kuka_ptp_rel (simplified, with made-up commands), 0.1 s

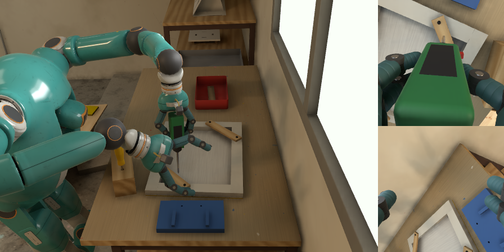R joints 56 98 -32 117 -109 43 10, 575 -337 273, 79 20 -58, -39 -56 -73, 99, tips 0 -59 146, 12 57 147, -12 58 147. L joints 117 21 -73 65 -82 95 -93, 503 -90 220, 2 0 -100, -96 -28 -2, 35, tips 0 25 144, 12 -27 146, -12 -27 146. Torso joints 448. Base. Camera 623 -1105 870, -7 85 -52, 100 5 -5

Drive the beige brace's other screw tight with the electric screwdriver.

R: PTP_REL {A1 -0.05, A2 0.06, A3 0.00, A4 0.00, A5 0.04, A6 -0.08, A7 -0.01}
R: GRIP(99.9)
L: PTP_REL {A1 -0.77, A2 4.09, A3 0.60, A4 7.65, A5 0.40, A6 -0.01, A7 2.58}
L: GRIP(20.3)
